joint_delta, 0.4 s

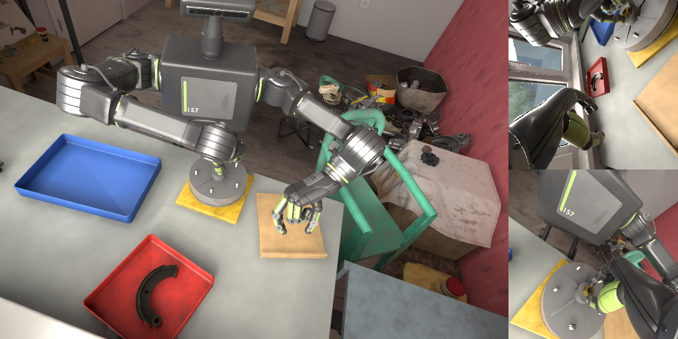R joints 115 9 -101 84 -27 86 89, 330 48 113, -1 1 -100, -94 34 1, 7, tips 11 32 124, 17 62 126, 6 45 63, -10 43 56, -22 42 51. L joints 83 51 -48 93 98 -80 -59, 540 213 173, 54 -1 -84, 2 100 0, 42, tips 15 -18 125, 24 -75 125, 7 -76 125, -10 -40 66, -22 -39 60. Torso joints 230. Base. Camera 853 12 733, -64 16 -76, 4 99 16

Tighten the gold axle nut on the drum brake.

R504502499503498495505513t503491500i499509499m500499508r500497505l500497504 L501500500502500500502500t500500500i500500500m500499500r500500500l500500500 B500500500
